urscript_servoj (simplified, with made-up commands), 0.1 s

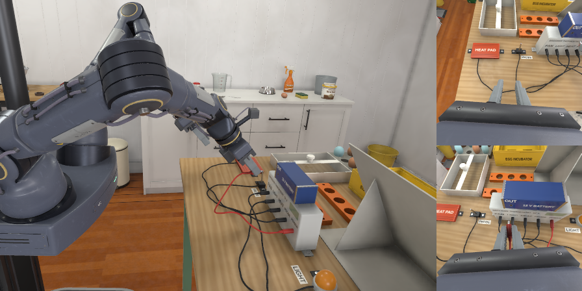R joints 10 56 47 99 78 -47 71, 578 6 152, 60 19 -78, 30 -95 0, 11. L joints 41 28 55 134 70 -45 97, 440 210 156, 63 4 -78, 6 -100 0, 26. Torso joints 523. Base. Camera 429 -759 524, 5 93 -37, 100 -3 6
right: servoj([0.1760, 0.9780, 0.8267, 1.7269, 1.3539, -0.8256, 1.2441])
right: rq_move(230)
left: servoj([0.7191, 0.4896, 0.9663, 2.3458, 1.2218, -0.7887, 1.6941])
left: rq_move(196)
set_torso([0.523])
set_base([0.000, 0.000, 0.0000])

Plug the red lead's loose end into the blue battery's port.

right: servoj([0.1021, 1.0312, 0.7893, 1.6315, 1.3389, -0.9042, 1.3477])
right: rq_move(254)
set_base([0.000, 0.000, 0.0002])
